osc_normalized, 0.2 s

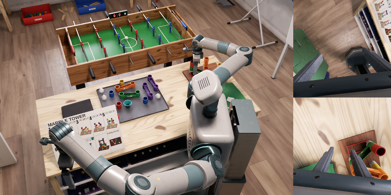R 13 -773 158, -1 -1 -100, -7 -100 1, 54. L 628 271 501, 0 0 -100, 0 -100 0, 128. Base. Camera 295 916 1610, 3 -70 -72, -100 -3 -2

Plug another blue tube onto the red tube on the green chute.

[0.334, 0.170, -0.047, -0.004, -0.007, 0.033, 0.16, 0.000, 0.000, 0.000, 0.000, 0.000, 0.000, -1.00, 0.000, 0.000, 0.000]
